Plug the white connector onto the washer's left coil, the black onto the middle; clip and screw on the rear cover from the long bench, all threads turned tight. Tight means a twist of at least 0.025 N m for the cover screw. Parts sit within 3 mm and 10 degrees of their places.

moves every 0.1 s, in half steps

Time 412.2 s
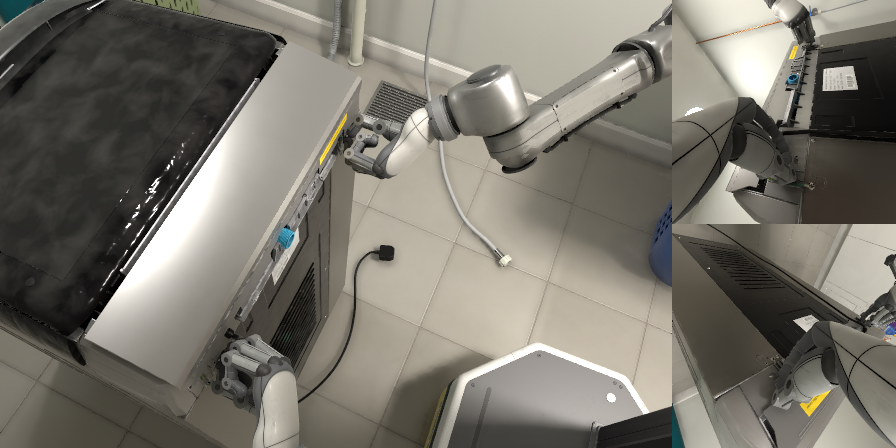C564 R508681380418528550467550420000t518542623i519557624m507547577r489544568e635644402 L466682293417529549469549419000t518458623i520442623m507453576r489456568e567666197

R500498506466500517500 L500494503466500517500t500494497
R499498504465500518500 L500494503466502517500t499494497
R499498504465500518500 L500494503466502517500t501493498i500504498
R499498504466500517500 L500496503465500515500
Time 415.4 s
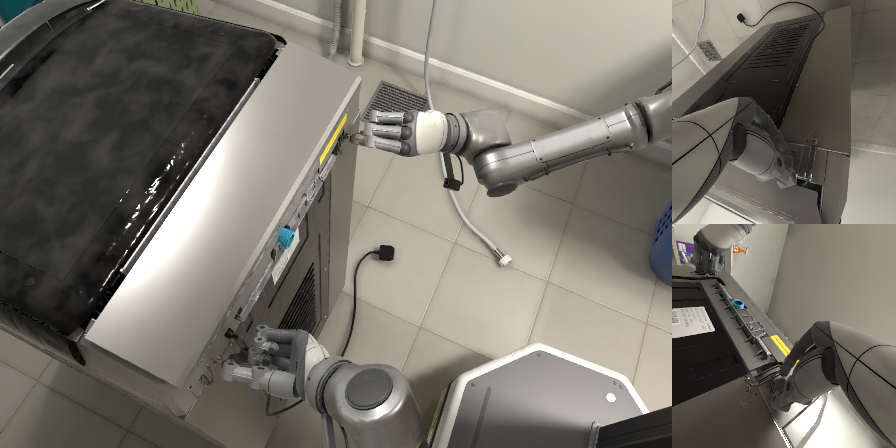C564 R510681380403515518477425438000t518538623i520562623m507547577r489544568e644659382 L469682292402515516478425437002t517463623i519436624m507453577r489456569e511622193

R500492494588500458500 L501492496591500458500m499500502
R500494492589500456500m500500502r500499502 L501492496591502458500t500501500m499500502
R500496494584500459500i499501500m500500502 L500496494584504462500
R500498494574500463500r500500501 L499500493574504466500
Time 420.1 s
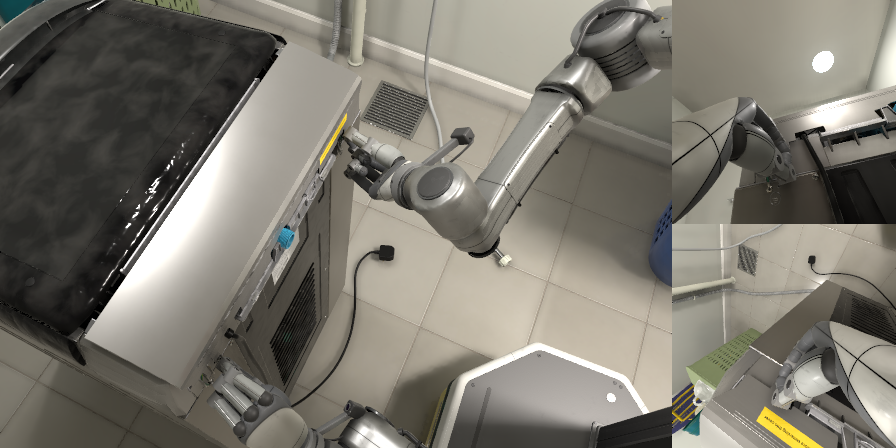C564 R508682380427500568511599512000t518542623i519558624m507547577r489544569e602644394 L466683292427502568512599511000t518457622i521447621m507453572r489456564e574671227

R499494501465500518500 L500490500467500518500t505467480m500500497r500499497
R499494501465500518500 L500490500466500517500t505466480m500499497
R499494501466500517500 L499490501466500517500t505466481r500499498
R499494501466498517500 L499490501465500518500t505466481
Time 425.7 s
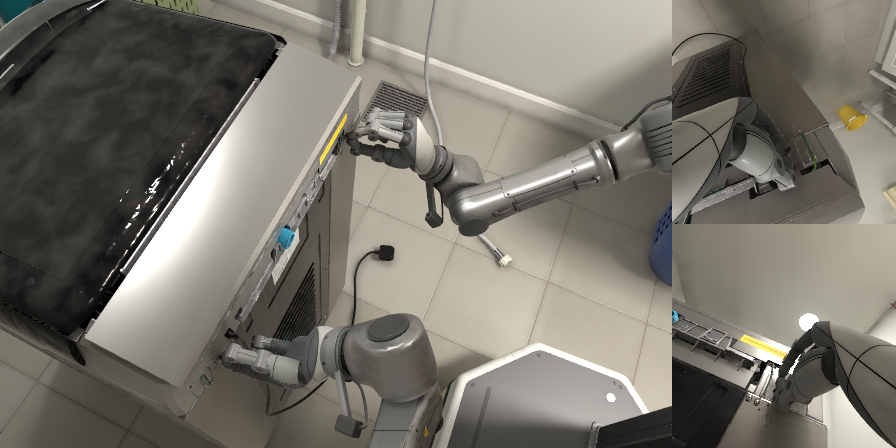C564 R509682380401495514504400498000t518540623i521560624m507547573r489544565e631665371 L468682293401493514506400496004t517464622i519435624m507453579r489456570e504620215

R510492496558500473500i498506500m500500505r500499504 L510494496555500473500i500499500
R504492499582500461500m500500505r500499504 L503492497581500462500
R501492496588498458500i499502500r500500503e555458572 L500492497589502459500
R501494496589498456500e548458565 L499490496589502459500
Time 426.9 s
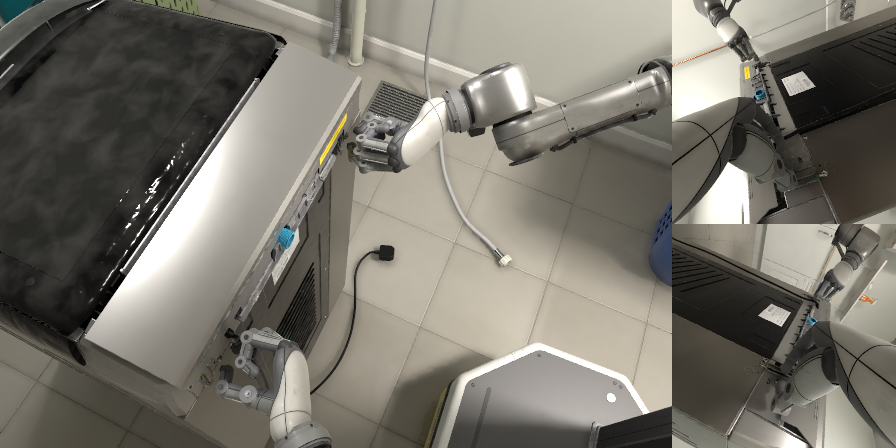C564 R510681379413530539462511408005t517535623i519566624m506547580r489543571e647650394 L469681292413531538463509408005t517465622i519434624m507453580r489457571e555656183

R499500493572500465500e445476535 L499500490576498466500
R497502494582500458500 L496502490586498462500
R499502496586502456500e405478524 L496504490589498459500
R499502496586502456500 L499504493589498459500
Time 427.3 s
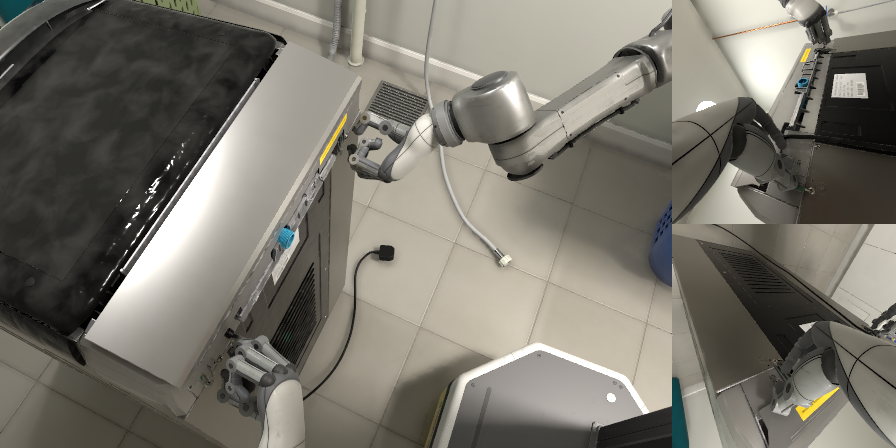C564 R510682379421524556473568432005t517535623i519566624m506547580r489543571e633645401 L469681291421526556474567431005t517465622i519434624m507453580r489457571e573669203

R499504493586502456500 L500504494591498458500
R500504494589502456500e391504473 L499504496591498458500
R501506496589502456500 L500504497589498456500
R501506496588502455500 L499504499589498456500
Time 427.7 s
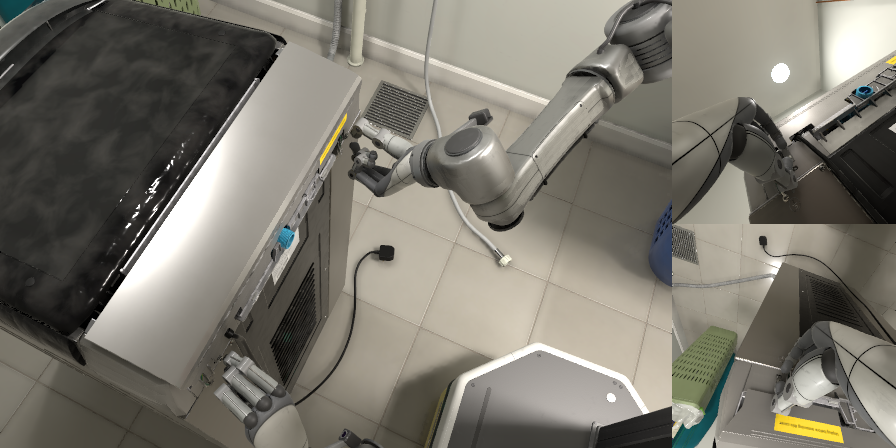C564 R510682379426507566499599489005t517535623i519566624m506547580r489543571e612645397 L468682291427509567500599487005t517465622i519434624m507453580r489457571e577672222

R500506497586502456500 L500506500589498456500
R500504497572504465500 L501506501574500466500e503496557
R500502497538504482500 L503502503538500482500
R499500499 L499500501
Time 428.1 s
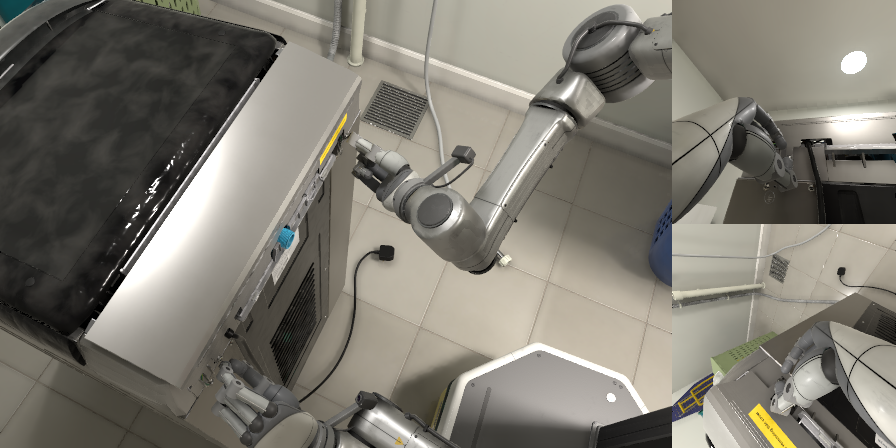C564 R510682379426491567522591536005t517535623i519566624m506547580r489543571e599646389 L468682291427492568523591535005t517465622i519434624m507453580r489457571e578671233

R496500501 L496498501501498499500
R494500503499500499500 L493498504
R494500503 L493498504
R496500501
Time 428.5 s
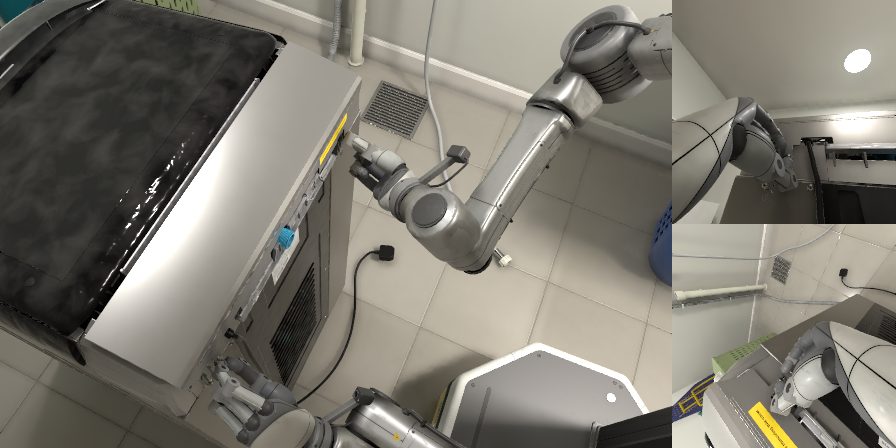C564 R509682380426491567523590536005t517535623i519566624m506547580r489543571e598645389 L467682292427492567523591535005t517465622i519434624m507453580r489457571e576671234

L500498500
hold
hold
R503498497
R503500497499500501500t501503500i500498500 Lt500498500i500502500
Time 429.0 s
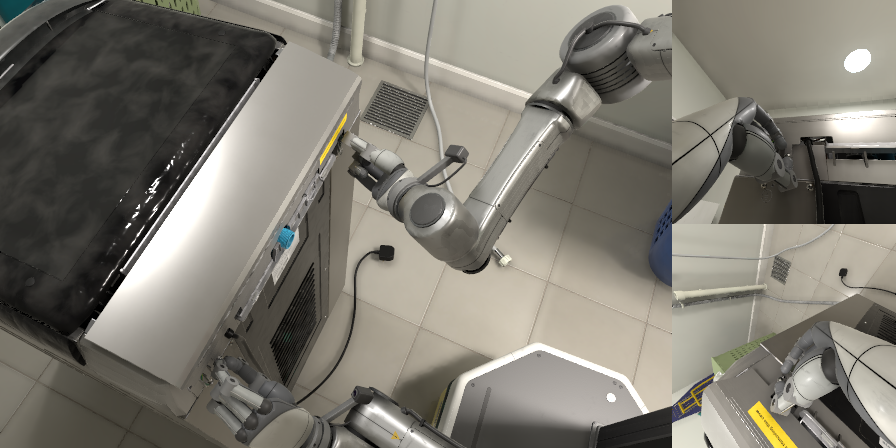C564 R508682380426492567523590536005t517535623i519566624m506547580r489543571e597645389 L467682292426492567523591535005t517465622i519434624m507453580r489457571e576671234

Rt501506500i500494500 L503498497501502499500t501495500i500505500
Li500505500
Rt501506500i500494500 L501498499500500500500t501495500i501505500
Rt501506499i501494499 Lt501495500i501506500
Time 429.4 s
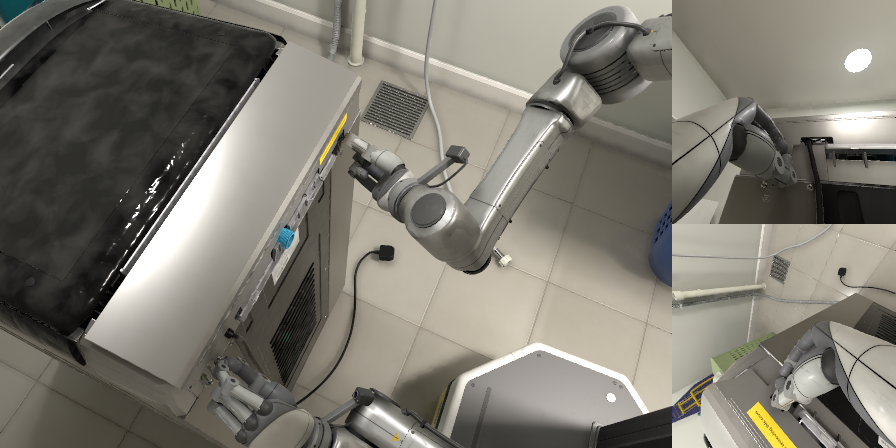C564 R508682380426492567522591536000t518541623i519561624m506547580r489543571e598646389 L467682292427493568524590536000t518460622i519438624m507453580r489457571e576671234

Rt500502499i500496499 Lt501495500
Rt501504499i501496498m500500499 Lt500499500i500501500
Rt501507498i501494497m500500497r500501497 Lt500496499i500504498m500500499r500500499
Rt501510496i502491495m500500496r500500497 Lt501492497i501507496m500500497r500500497
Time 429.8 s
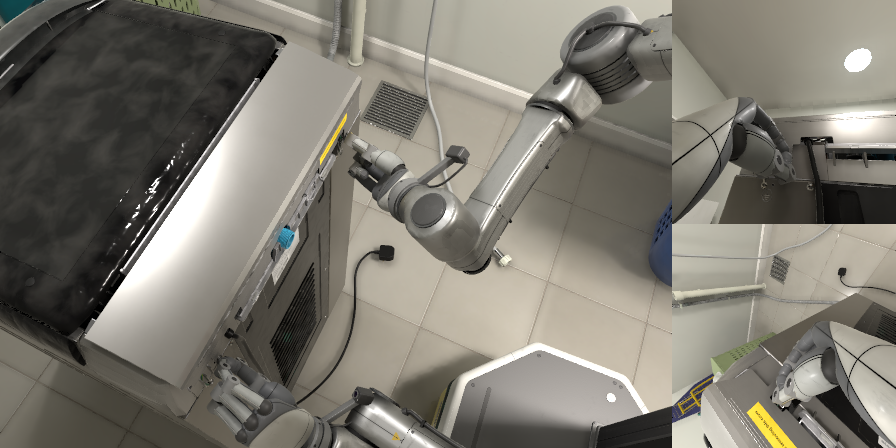C564 R508682380426492567522591536000t519545622i520557624m506547578r489544569e598646389 L467682292427493568524590536000t518457622i519442624m507453580r489457571e577671234

Rt500503499i500497499r500500497 Lt501490496i502510495m500500496
Rt500502499m500500497r500500497 Lt500495499i501505498r500500497
Ri500498499m500500497r500500497 Lt500496499m500500497r500500497
R500498500m500500497r500501498 L500500500t500496499m500500497r500500497
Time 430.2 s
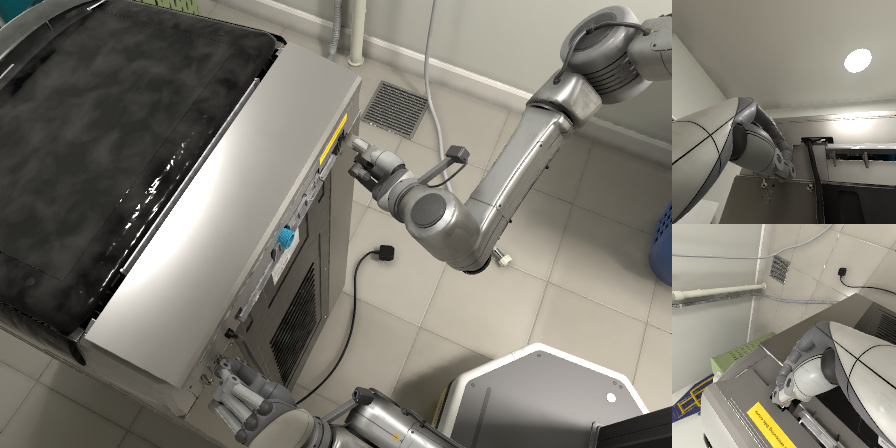C564 R508682380426492567522591536000t519545622i519558624m507547574r489544566e598646389 L467682292427493568524590536000t519455622i520443624m507453575r489457567e576671234

R497498500r500501499 L497498503m500500497r500499498
R497498500t501502499
Rt501505498i501495497 Lr500499499
Rt502508497i502492496m500500498r500500498
Rm500500497r500501497
Rt500508497i501492496
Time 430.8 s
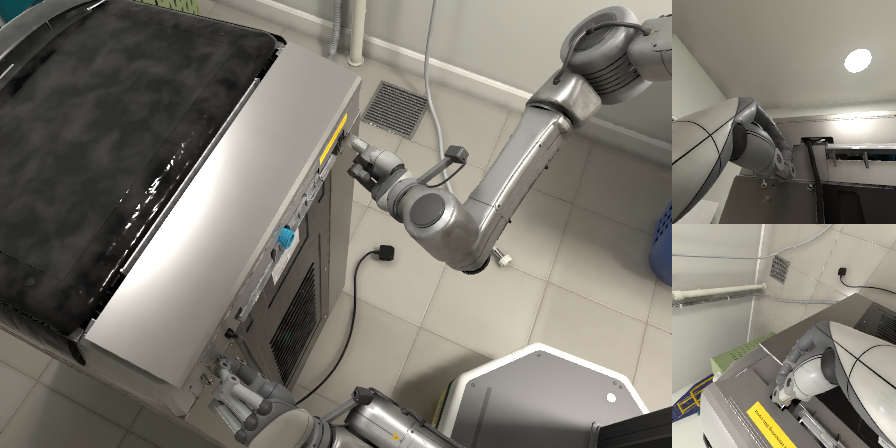C564 R508682380426492567522591536000t519546622i520557623m507547571r489545563e597646389 L467682292427492568524590536000t519455622i520443624m507453573r489456565e576671234

Rt500503498i500496497m500500501r500500501 Lt500499499i500502498m500500502r500500502
Rt499495500i499503500m500500503r500499505 Lt499505500i499496499m500500505r500501504
Rt498490501i499508501m500500508r500497508 Lt499509501i499492500m499500506r500501506
Ri499508501m500500507r500498507 Lt498510501m499500505
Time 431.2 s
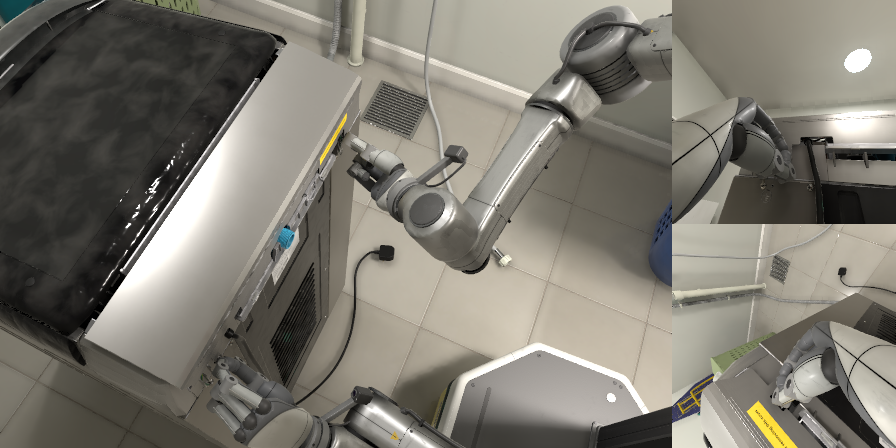C564 R508682380426492567522591536000t518542621i519560623m507547574r489544567e597645389 L466682292427492568524590536000t519456621i519439623m507453577r489457569e576671234

Rt498492501 L500500500t498511502i499495501
Rt500497500m500500502 Lr500500501
Rt500498500m500500502 Lt500501500
Rt500499500
R500498500t500499500 L499498499
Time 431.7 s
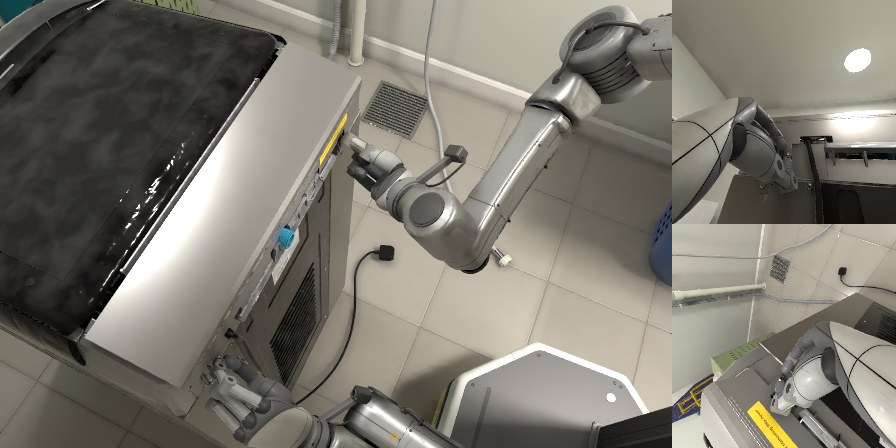C564 R508682380426492567522591536005t517535622i519566624m507547580r489543571e597645389 L466682292427493568524590536005t517465622i519435623m506453580r489457571e576671234

Lt500499500i499498500
R500498500
Rt500500501i500498500 Lt500499500i500500501
Rt500504500i500495500 L500498500t501495500i501504501
hold
Rt501504500i501495500 Lt501495500i500505500
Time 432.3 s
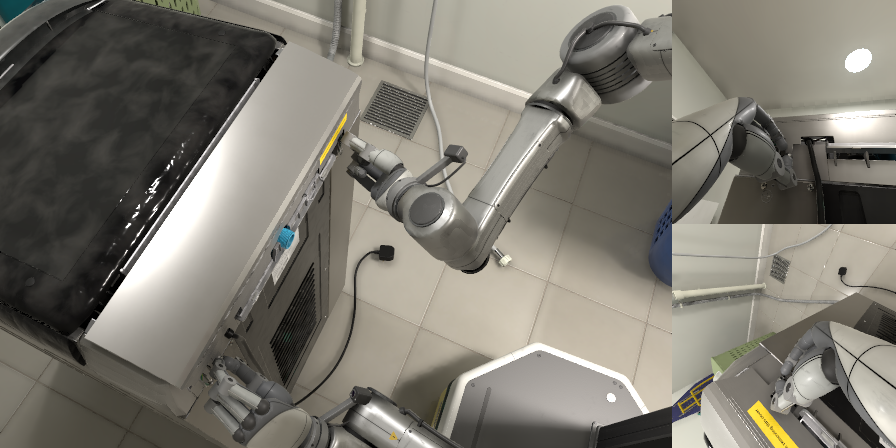C564 R508682380426491567522591536001t518538622i519563624m507547580r489543571e597645389 L466682292427492568524590536000t518462622i519437624m506453580r489457571e576671234

Rt501504500i501495500 Lt501495500i500505500
Rt501504501i501495500 Lt500499500i500505500
Rt500504501i500495500 Lt500501500i500505500
Rt500499500i500499500 Lt501494498i501505498
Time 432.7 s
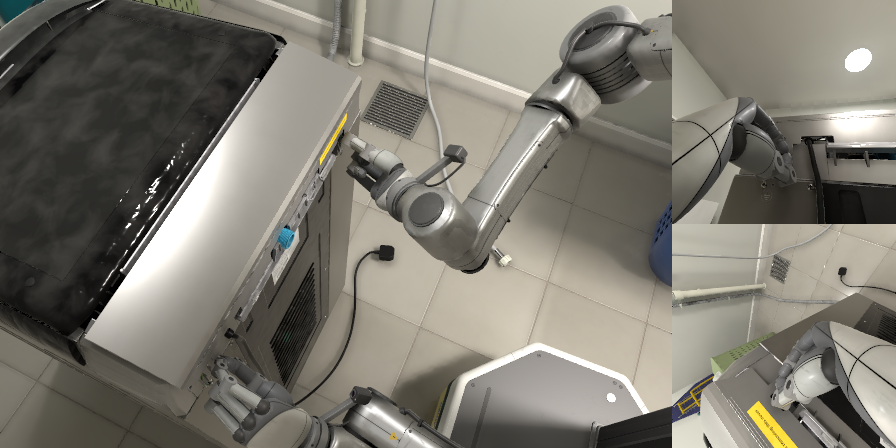C564 R508682380426492567522591536000t518542623i520559625m507547580r489543571e597645389 L466682292427492568524590536000t518460623i519442624m506453580r489457571e576671234

Rt501505498i501495497m500500499r500501499 Lt502480491i503515490m500500498r500500497
Rt501507497i501493496m500500498r500501498 Lt504469484i506525481m500500496
R500498500499500501500t501507498i501493497 L501498501497500500500t504467481i506528477r500500497
R500496500487500507500i501492497m500500498r500500498 L501496501486500506500t504467481m500500497r500500497
